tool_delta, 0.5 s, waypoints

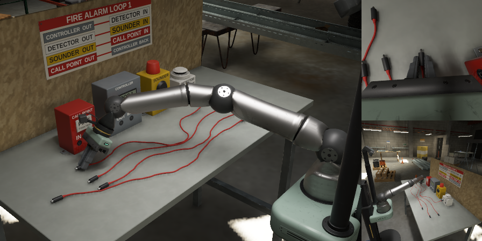R -325 839 1263, -49 80 -35, -57 0 82, 12. Camera 857, 0 47 88, 100 0 0

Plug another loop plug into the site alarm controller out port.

R512510430481500525488
